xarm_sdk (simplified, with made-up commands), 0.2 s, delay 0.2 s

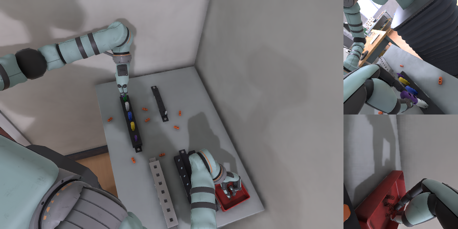R 343 -531 27, -42 -45 -78, 73 -68 0, 0, tips 13 30 105, 13 48 106, 6 36 61. L 490 -22 131, 0 0 -100, 81 59 0, 5, tips 13 -26 105, 14 -50 106, 6 -38 53. Base. Camera 40 -359 865, 51 15 -85, 41 -91 9
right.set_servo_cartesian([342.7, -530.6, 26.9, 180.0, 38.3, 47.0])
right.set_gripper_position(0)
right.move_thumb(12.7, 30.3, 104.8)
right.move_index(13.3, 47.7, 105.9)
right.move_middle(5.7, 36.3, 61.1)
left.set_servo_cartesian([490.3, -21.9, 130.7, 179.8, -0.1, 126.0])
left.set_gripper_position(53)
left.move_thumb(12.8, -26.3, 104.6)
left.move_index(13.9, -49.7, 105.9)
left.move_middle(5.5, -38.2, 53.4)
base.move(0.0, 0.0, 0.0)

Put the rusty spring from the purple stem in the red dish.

right.set_servo_cartesian([342.6, -530.4, 23.9, 180.0, 38.2, 47.1])
right.move_thumb(12.7, 31.6, 104.6)
right.move_index(13.4, 46.2, 105.5)
right.move_middle(5.7, 36.3, 61.7)
left.set_servo_cartesian([490.0, -21.9, 130.7, 179.9, -0.1, 126.0])
left.set_gripper_position(0)
left.move_thumb(13.9, -34.5, 102.5)
left.move_index(14.2, -41.1, 103.1)
left.move_middle(5.5, -38.2, 53.5)
base.move(0.1, 0.0, 0.0)
